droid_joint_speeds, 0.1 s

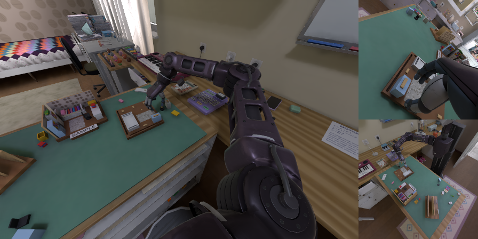R joints 100 56 -100 79 129 -71 -67, 521 -241 97, 3 0 -100, 12 99 0, 41, tips 13 13 104, 20 66 105, 5 66 105, -8 34 55, -18 33 50. Torso joints 527. Base. Head -38 46. Camera 116 -58 459, 54 -42 -72, -62 -79 0

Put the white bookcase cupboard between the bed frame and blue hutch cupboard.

[-0.10, -0.06, 0.15, -0.75, -0.02, -0.19, -0.44, 0.59, 0.000, -0.074, 0.010, 0.000, 0.015, 0.010, 0.000, 0.017, 0.012, 0.000, -0.010, 0.010, 0.000, 0.000, 0.000, 0.000, 0.000, 0.000, 0.00, 0.00, 0.00]
